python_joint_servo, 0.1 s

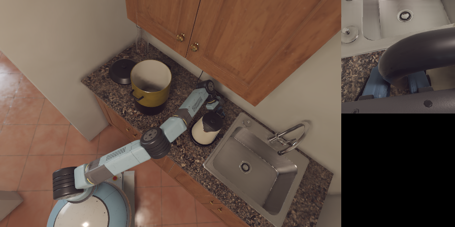R joints -101 -63 -126 52 83 -89 101, 481 -868 121, -54 -55 -64, -70 72 -3, 28. Camera 31 -395 1123, 43 -14 -89, -10 -99 11
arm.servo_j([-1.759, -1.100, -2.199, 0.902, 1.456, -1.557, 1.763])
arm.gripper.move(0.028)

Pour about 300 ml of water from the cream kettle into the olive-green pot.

arm.servo_j([-1.777, -1.099, -2.194, 0.849, 1.465, -1.595, 1.687])
arm.gripper.move(0.000)
